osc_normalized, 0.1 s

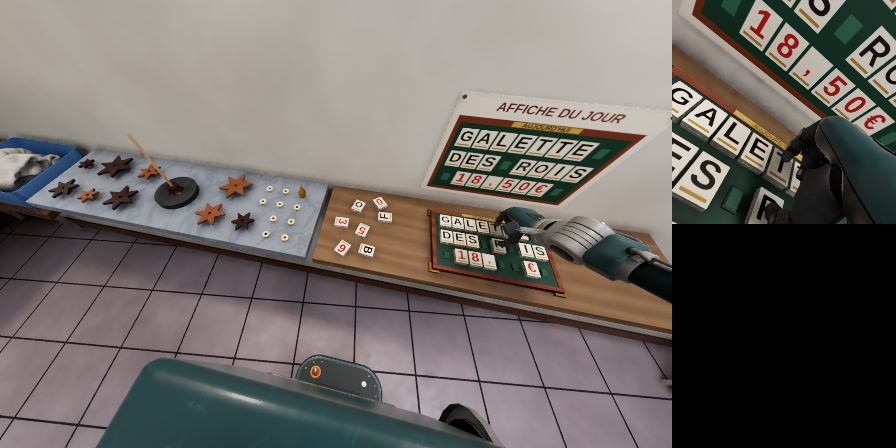R 550 -374 923, 13 0 -99, 99 0 13, 30, tips 11 17 123, 15 79 125, 6 44 74, -10 40 66, -22 40 59. Base. Camera 115 13 1467, 56 12 -82, 21 -98 0

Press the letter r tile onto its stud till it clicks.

[0.014, -0.007, 0.077, 0.000, 0.000, 0.000, 0.29, 0.006, -0.001, 0.000, 0.000, 0.000, 0.000, 0.000, 0.000, 0.000, 0.000, 0.000, 0.000, 0.000, 0.000, 0.000, 0.000, 0.000, 0.000]
